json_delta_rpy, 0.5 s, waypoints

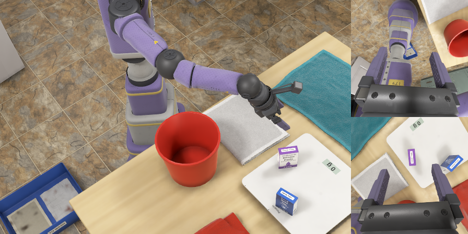R 471 -439 293, 53 5 -85, 10 -100 0, 68. L 324 -54 473, 0 0 -100, 0 -100 0, 68. Camera 316 -1313 1447, -10 61 -78, 99 1 -12

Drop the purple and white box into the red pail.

{"right": {"position": {"x": 0.3, "y": -0.3, "z": -95.6}, "rotation": {"roll": 0.1, "pitch": 0.2, "yaw": 0.1}}, "left": {"position": {"x": 0.7, "y": 0.1, "z": -96.3}, "rotation": {"roll": -0.1, "pitch": -0.1, "yaw": 0.0}}}
